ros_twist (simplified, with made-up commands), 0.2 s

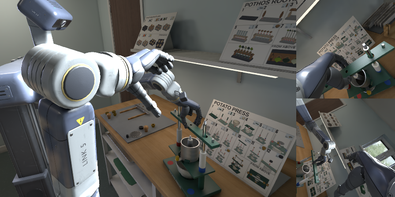R 321 -360 539, 67 23 -71, 36 73 58, 96, tips 15 -12 123, 21 106 124, 4 106 125, -13 107 122, -28 104 102. L 533 -130 280, -1 0 -100, -100 -7 1, 30, tips 15 -29 124, 24 -74 126, 7 -74 126, -10 -43 56, -22 -41 51. Base. Camera 192 -739 675, 25 90 -37, 96 -28 -6

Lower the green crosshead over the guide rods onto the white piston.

right_twist: {linear: {x: 0.000, y: 0.000, z: 0.000}, angular: {x: 0.00, y: 0.00, z: 0.00}}
right_gripper: {position: 0.096}
right_thumb: {thumb_x: 0.000, thumb_y: 0.000, thumb_z: 0.000}
right_index: {index_x: 0.000, index_y: 0.000, index_z: 0.000}
right_middle: {middle_x: 0.000, middle_y: 0.000, middle_z: 0.000}
right_ring: {ring_x: 0.000, ring_y: 0.000, ring_z: 0.000}
right_little: {little_x: 0.000, little_y: 0.000, little_z: 0.000}
left_twist: {linear: {x: -0.001, y: 0.000, z: -0.109}, angular: {x: 0.00, y: 0.00, z: 0.00}}
left_gripper: {position: 0.015}
left_thumb: {thumb_x: 0.000, thumb_y: 0.000, thumb_z: 0.000}
left_index: {index_x: 0.000, index_y: 0.000, index_z: 0.000}
left_middle: {middle_x: 0.000, middle_y: 0.000, middle_z: 0.000}
left_ring: {ring_x: 0.000, ring_y: 0.000, ring_z: 0.000}
left_little: {little_x: 0.000, little_y: 0.000, little_z: 0.000}
cmd_vel: {linear: {x: 0.000, y: 0.000}, angular: {z: 0.00}}
